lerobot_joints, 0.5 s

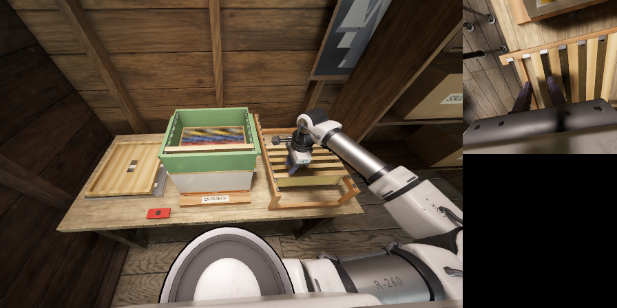R joints 93 94 -88 115 -86 90 -68, 601 -259 231, 0 0 -100, 100 0 0, 32. Torso joints 684. Base. Camera 248 -4 733, 65 -4 -76, -5 -100 0
{"j1.pos": 93.3, "j2.pos": 93.8, "j3.pos": -87.8, "j4.pos": 115.3, "j5.pos": -85.7, "j6.pos": 90.4, "j7.pos": -68.1, "grip.pos": 29, "t1.pos": 684.2, "forward.pos": 0.0, "left.pos": 0.0, "turn_left.pos": 0.0}

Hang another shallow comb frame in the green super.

{"j1.pos": 95.1, "j2.pos": 93.1, "j3.pos": -89.0, "j4.pos": 108.6, "j5.pos": -86.9, "j6.pos": 90.0, "j7.pos": -76.6, "grip.pos": 29, "t1.pos": 684.1, "forward.pos": 0.0, "left.pos": 0.1, "turn_left.pos": 0.0}
